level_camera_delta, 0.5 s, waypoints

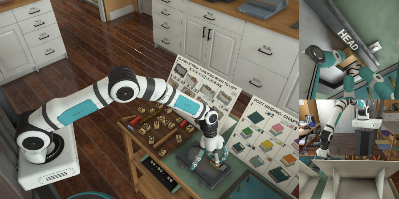R 253 1013 663, 21 95 -23, 62 -31 -72, 31, tips 0 -24 147, 108 -35 133, 14 19 146, -14 19 146, -112 -37 130. Base. Camera 1057, -3 68 73, 100 5 0

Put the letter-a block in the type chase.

R499497501500500500506t500497500i503499497m502502500r498503500l499500499 B500500500
